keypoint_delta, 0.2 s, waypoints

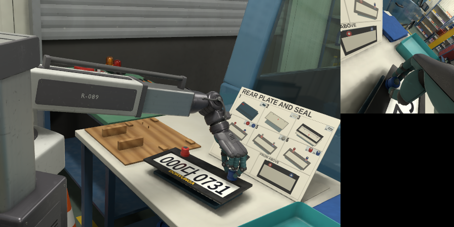R 245 563 1069, 0 100 0, 72 0 -69, 23, tips 15 28 122, 24 66 123, 6 66 123, -8 31 78, -18 32 70. Base. Camera 1444, 3 34 94, 100 -8 0

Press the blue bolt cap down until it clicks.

R500498501511499488489499510t500504499i499496499m500499499r500499497l501500498 B500500500
